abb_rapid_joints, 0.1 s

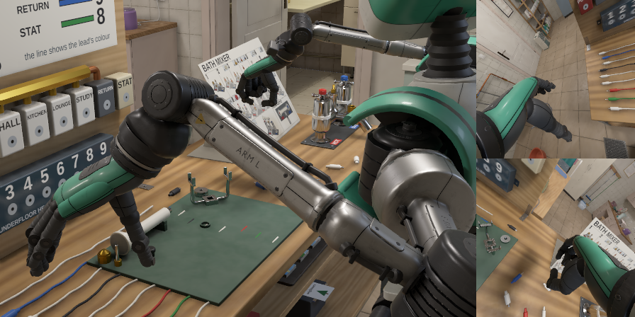R joints 86 74 -70 105 70 -70 33, 540 -347 198, 0 -1 -100, 100 -2 0, 12, tips 17 27 106, 18 64 107, 6 43 73, -10 40 66, -22 39 59. L joints 101 121 -68 130 83 -82 36, 312 494 274, 1 0 -100, -88 -47 -1, 96, tips 15 12 123, 21 -106 124, 4 -106 125, -13 -107 122, -28 -104 102. Torso joints 269. Base. Camera -151 979 648, 46 -81 -36, -87 -49 0
T_ROB_R: MoveAbsJ [85.9,74.5,-69.9,105.4,70.1,-69.9,33.3], vmax, fine, tool0;
T_ROB_R: g_MoveTo 11.5;
T_ROB_R: Set_thumb [16.9,26.9,105.7];
T_ROB_R: Set_index [17.8,63.8,106.8];
T_ROB_R: Set_middle [6.1,43.1,73.2];
T_ROB_R: Set_ring [-10.1,39.9,65.5];
T_ROB_R: Set_little [-21.7,39.1,58.9];
T_ROB_L: MoveAbsJ [101.0,121.3,-68.1,129.5,82.7,-81.7,36.3], vmax, fine, tool0;
T_ROB_L: g_MoveTo 96.0;
T_ROB_L: Set_thumb [15.0,12.0,123.1];
T_ROB_L: Set_index [21.1,-105.7,124.2];
T_ROB_L: Set_middle [4.0,-106.2,125.3];
T_ROB_L: Set_ring [-12.5,-106.9,121.5];
T_ROB_L: Set_little [-28.1,-104.4,102.2];
Set_torso [269.2];
Set_base [0.0,0.0,0.0];

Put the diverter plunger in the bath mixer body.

T_ROB_R: MoveAbsJ [85.4,69.3,-69.3,107.0,69.6,-70.6,33.3], vmax, fine, tool0;
T_ROB_R: g_MoveTo 12.3;
T_ROB_R: Set_thumb [16.9,27.6,106.4];
T_ROB_R: Set_index [16.9,67.0,107.3];
T_ROB_R: Set_middle [6.1,43.4,74.7];
T_ROB_R: Set_ring [-9.8,39.9,66.3];
T_ROB_R: Set_little [-21.4,39.1,59.6];
Set_base [0.0,0.2,0.0];
